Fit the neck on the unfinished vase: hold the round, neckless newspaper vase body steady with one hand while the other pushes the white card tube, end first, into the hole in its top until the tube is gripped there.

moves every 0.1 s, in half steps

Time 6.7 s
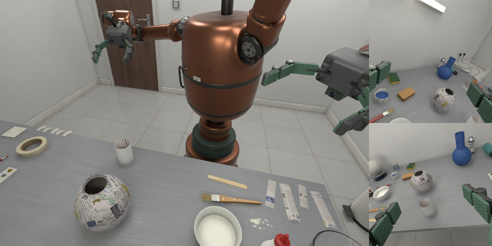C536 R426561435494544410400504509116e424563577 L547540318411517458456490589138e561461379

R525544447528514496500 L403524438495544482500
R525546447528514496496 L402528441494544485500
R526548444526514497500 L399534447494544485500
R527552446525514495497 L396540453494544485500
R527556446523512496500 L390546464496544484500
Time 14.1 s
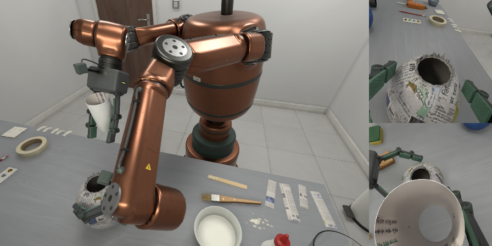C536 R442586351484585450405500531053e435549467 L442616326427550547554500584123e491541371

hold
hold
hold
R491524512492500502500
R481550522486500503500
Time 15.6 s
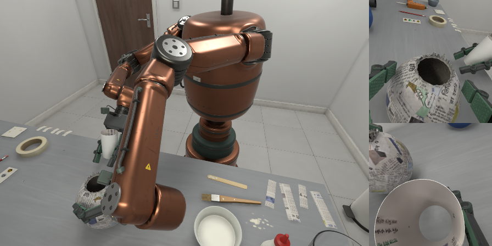C536 R426634368475557422405500531053e424588504 L442616326427550547554500584123e491541371

R493578511
R497556506
R499532503498500501500
hold
hold
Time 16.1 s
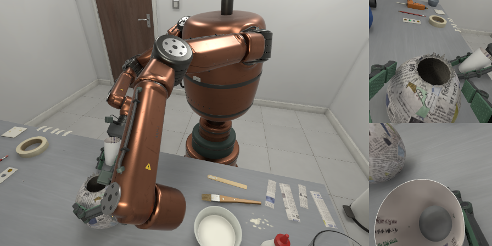C536 R426643369474554420405500531053e428596507 L442616326427550547554500584123e491541371

hold
R501502502500500500528
hold
hold
hold
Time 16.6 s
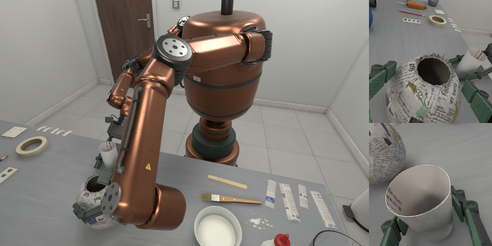C536 R426643369474554420405500531070e428596508 L442616326427550547554500584123e491541371

hold
hold
hold
hold
R499494503508500498497
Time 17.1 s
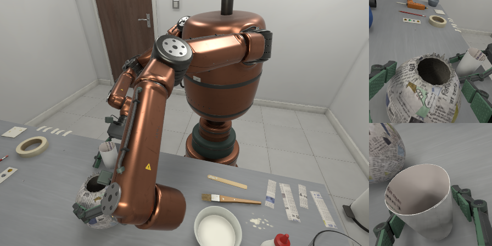C536 R426644369474554420405500531082e428596508 L442616326427550547554500584123e491541371

R501488506516500496500
R502480512526500492500
R504474516531500489500
R505472518537500488500
R505472518539500487500
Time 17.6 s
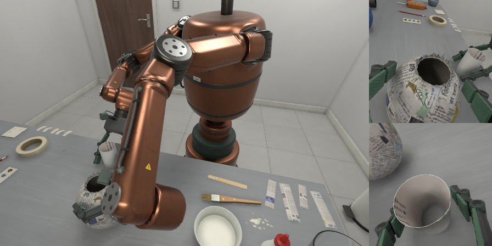C536 R426640371477568430405500531079e424587503 L442616326427550547554500584123e491541371

R507472517537500488500
R505474518534500487497
R506476515526500490500
R502482512521500493500
hold
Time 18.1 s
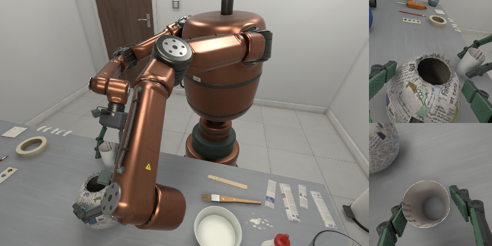C536 R427635374483583447405500531076e423577495 L442616326427550547554500584123e491541371

R502494503
hold
hold
hold
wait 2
R500500500500500500476
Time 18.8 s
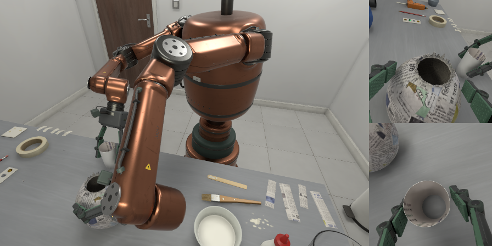C536 R427635375483585449405500531076e423576494 L442616326427550547554500584123e491541371

hold
hold
hold
hold
hold
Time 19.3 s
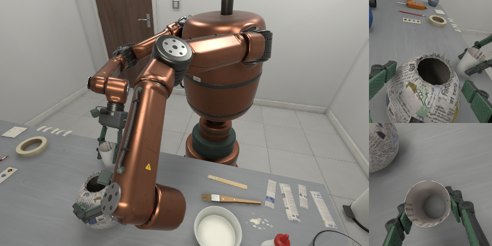C536 R427635375483585449405500531057e423576494 L442616326427550547554500584123e491541371

hold
R501500502500500500494
hold
hold
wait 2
R502472499 L500500500500500500496
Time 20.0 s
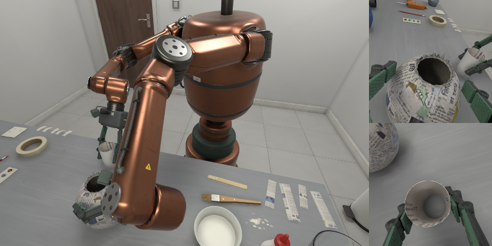C536 R427635375483585449405500531056e423576494 L442616326427550547554500584123e491541371

R501440497
R502400492
R503378489
R506364485
R505360481
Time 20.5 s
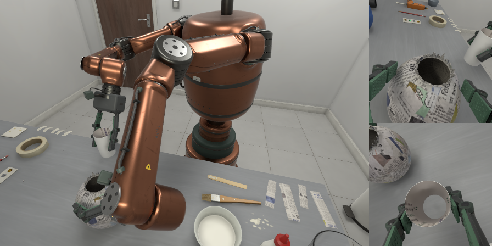C536 R428613373483585449405500531056e421567492 L442616326427550547554500584120e491541371

R511364466
R516374447
R525394422
R531416404
R530438407
